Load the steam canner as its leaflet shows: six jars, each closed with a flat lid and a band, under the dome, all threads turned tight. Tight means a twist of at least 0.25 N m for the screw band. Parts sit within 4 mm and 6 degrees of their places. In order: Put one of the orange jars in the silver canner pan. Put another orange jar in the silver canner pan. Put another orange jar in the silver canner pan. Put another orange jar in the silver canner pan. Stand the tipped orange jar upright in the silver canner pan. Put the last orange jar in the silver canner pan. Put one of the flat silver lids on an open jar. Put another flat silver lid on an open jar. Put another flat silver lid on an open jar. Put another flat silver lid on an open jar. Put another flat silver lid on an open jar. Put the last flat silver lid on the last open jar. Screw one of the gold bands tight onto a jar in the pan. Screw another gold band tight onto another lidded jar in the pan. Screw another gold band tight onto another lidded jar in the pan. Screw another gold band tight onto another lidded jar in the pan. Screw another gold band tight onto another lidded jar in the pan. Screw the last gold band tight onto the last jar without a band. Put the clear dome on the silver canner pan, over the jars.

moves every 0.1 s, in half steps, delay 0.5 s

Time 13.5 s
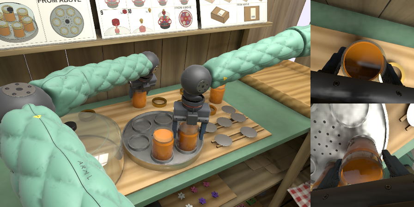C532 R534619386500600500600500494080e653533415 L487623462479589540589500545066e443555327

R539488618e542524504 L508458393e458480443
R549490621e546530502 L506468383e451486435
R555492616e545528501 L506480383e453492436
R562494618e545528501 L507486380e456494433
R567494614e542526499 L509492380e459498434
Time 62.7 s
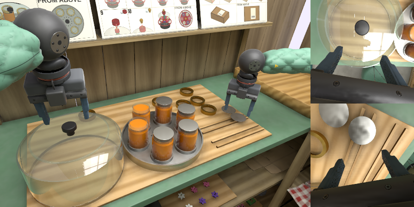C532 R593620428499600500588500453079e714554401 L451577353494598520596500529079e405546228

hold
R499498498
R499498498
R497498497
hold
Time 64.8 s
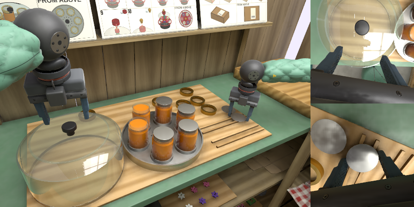C532 R598632435500600500588500453065e719561399 L451577353494598520596500529079e405546228

R453438500
R422428501
R396424500
R385428495e387456546
R380438491e382460543
R377444485e378462538
R374454480e375472535
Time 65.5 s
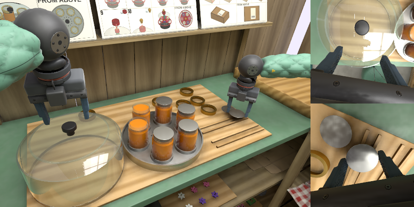C532 R594625435500600500588500453065e715557401 L451577353494598520596500529079e405546228

R372462477e366474530
R373472472e368482525
R373476468e368486518
R374482463e371490513
R372488458e362494508
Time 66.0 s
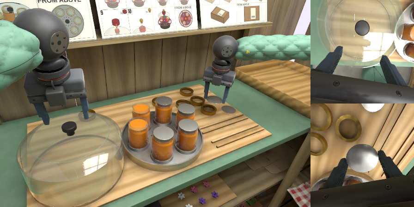C532 R565609435500600500588500453065e689546411 L451577353494598520596500529079e405546228

R377492454e367498502
R380498452e371502496
R387498452
R397500452
R422500462
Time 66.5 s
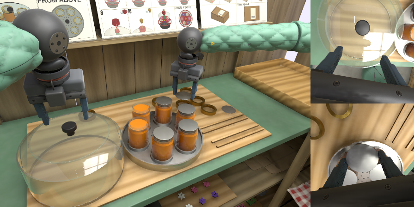C532 R531602427500600500588499453065e657540416 L451577353494598520596500529079e405546228

R450500474
R478498487
hold
R502496499
hold
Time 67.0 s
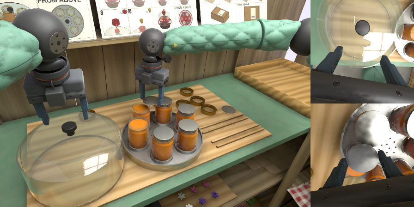C532 R500602416500600500588499453065e627538415 L451577353494598520596500529079e405546228

hold
hold
R506496500
hold
R506496500
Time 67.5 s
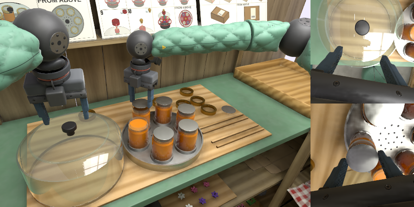C532 R493602412500600500588500453065e620539414 L451577353494598520596500529079e405546228

hold
hold
hold
R502506499
R502516499
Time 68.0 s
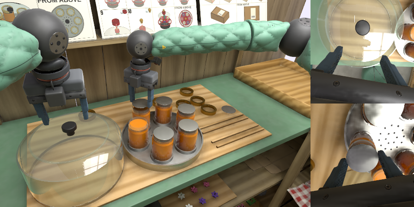C532 R493602413500600500588500453065e620539414 L451577353494598520596500529079e405546228

R502516499
R502508499500500500511
hold
hold
hold
R504494501
